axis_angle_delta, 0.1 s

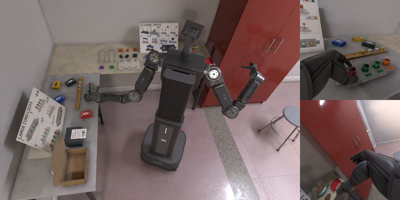R 345 -460 367, 66 68 -32, 72 -70 1, 81, tips 13 -10 103, 18 89 104, 3 90 105, -11 90 102, -24 88 86. L -126 703 33, 60 33 -73, 45 -89 -3, 19, tips 13 -17 104, 13 -61 105, 6 -36 62, -8 -34 55, -18 -32 49. Base. Camera -1031 -50 1309, 63 15 -77, 30 -95 6

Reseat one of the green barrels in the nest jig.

right position: 0.0 0.0 0.0; rotation: -0.54 0.84 0.02 0.1
left position: 0.5 0.2 0.9; rotation: -0.23 0.03 -0.97 2.1; gripper: 1.9; thumb: 0.0 0.0 0.0; index: 0.0 0.0 0.0; middle: 0.0 0.0 0.1; ring: 0.0 0.0 0.0; little: 0.0 0.0 0.0
